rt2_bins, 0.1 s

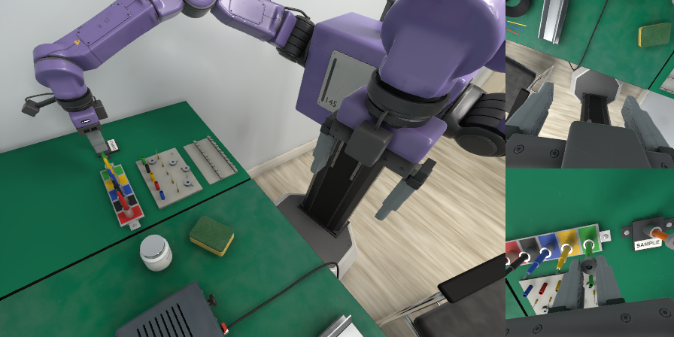R 614 -429 122, -1 0 -100, -18 -98 0, 20. L 431 137 340, 0 0 -100, 0 -100 0, 94. Base. Camera 692 182 600, -51 -44 -74, -71 70 7

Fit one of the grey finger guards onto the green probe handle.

0 128 128 124 128 128 128 213 128 128 128 128 128 128 0 128 128 128
